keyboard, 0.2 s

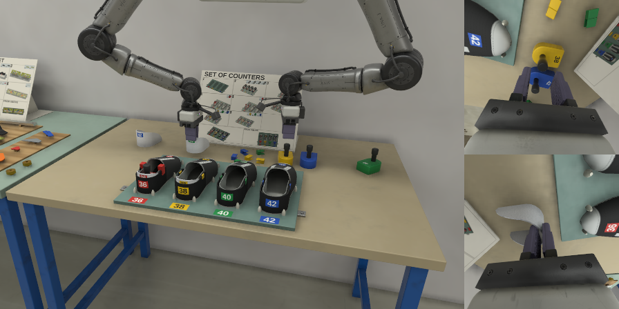R -137 458 1228, 0 100 0, -29 0 -96, 8. L 200 418 1171, 0 100 0, 7 0 100, 38. Base. Camera 538, 1 39 92, 100 -2 0

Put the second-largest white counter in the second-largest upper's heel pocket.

R> r15 x8
